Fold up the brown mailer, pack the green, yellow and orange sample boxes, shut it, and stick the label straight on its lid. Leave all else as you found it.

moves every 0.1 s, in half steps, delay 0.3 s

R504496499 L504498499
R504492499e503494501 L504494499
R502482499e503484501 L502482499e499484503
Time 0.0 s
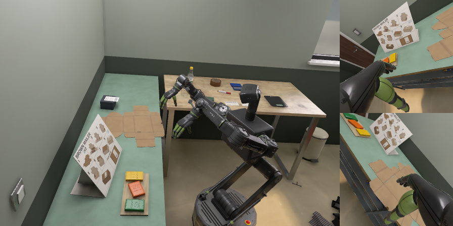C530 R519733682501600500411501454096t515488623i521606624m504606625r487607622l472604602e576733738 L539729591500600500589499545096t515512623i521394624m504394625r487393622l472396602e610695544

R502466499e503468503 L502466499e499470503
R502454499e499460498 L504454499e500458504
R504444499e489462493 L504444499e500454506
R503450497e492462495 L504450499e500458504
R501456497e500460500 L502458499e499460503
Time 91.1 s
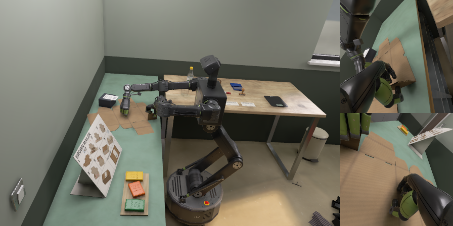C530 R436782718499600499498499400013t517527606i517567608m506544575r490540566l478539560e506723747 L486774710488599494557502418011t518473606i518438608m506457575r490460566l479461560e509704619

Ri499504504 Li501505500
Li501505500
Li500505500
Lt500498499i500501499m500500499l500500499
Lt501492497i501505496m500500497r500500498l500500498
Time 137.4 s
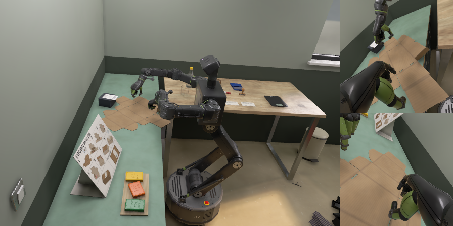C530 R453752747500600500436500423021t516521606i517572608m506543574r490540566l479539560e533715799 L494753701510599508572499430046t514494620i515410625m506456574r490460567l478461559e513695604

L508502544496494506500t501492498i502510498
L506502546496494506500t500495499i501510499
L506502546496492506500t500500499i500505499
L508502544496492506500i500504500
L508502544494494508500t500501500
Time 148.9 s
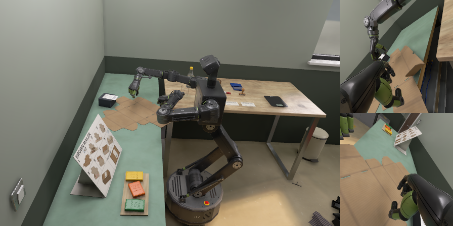C530 R447752747499600497471496404021t516521606i517572608m506543574r490540566l479539560e523716790 L505756726475596510575526440022t516479606i517427608m506456574r490460566l478461560e510721633

R482492507504500500500 L497530522502494502500e515532529
L500512502
R502496498
hold
hold
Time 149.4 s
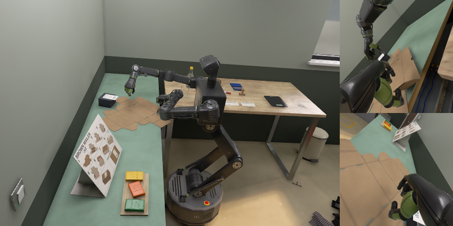C530 R441751751500600500471500404021t516521606i517572608m506543574r490540566l479539560e517713783 L503763738471595508581529449022t516479606i517427608m506456574r490460566l478461560e513727647

hold
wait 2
R504496496
R504496496
hold
hold
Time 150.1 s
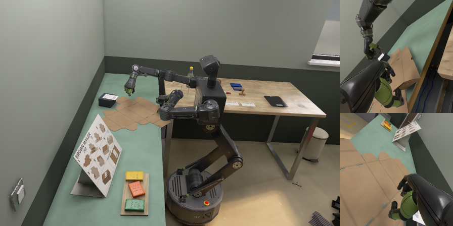C530 R440751751500600500471500404021t516521606i517572608m506543574r490540566l479539560e517713783 L503763738471595508581529448022t516479606i517427608m506456574r490460566l478461560e513727647

L500516500t500498500i500502500e508524502
L500536500t501492498i501507498m500500498r500500498l501500498e516550499
L498542502t500497499i500503499m500500499r501500500l501500500e520556499
L494534504t501491498i501508498m500500498r500500498l500500498e518546501
L494524504t500501500i500501500m500500501r500500501l500500501e514530503
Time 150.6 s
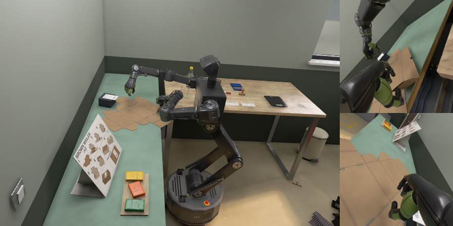C530 R441751751500600500471500404021t516521606i517572608m506543574r490540566l479539560e517713783 L502767738471595508581529448019t516477606i517429607m506456574r490460566l479461559e515732647

L498514502t501496499i501506499m500500498r500500498l500500499
L502506500t500504502i499497502m500500502r500500501l500500501
Lm500500501r500500501
Lr500500502
hold
